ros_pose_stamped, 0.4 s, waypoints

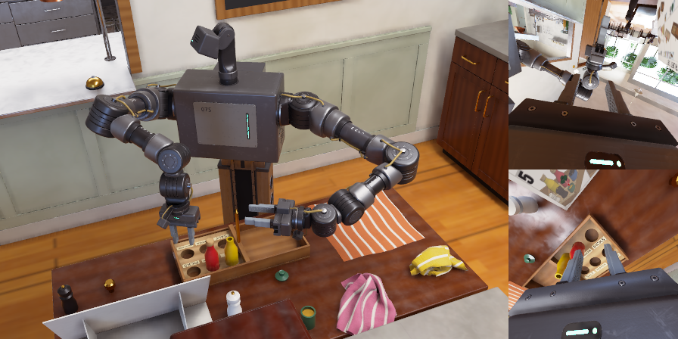R 512 -58 186, 0 0 -100, 0 -100 0, 40. L 500 155 300, 0 -100 -1, 100 0 0, 48. Base. Camera 1634 423 1272, -80 -18 -57, -19 98 -4
right_pose: {position: {x: 0.5118, y: -0.0576, z: 0.1863}, orientation: {x: 1.000, y: -0.002, z: 0.001, w: 0.000}}
right_gripper: {position: 0.0398}
left_pose: {position: {x: 0.5002, y: 0.1555, z: 0.3004}, orientation: {x: 0.503, y: 0.503, z: -0.498, w: 0.496}}
left_gripper: {position: 0.0476}
base: {forward: 0.0000, left: 0.0000, turn_left: 0.000}

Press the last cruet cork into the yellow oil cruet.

right_pose: {position: {x: 0.6162, y: -0.1791, z: 0.1479}, orientation: {x: 1.000, y: -0.002, z: -0.001, w: -0.001}}
left_pose: {position: {x: 0.4997, y: 0.1558, z: 0.3003}, orientation: {x: 0.503, y: 0.502, z: -0.498, w: 0.496}}
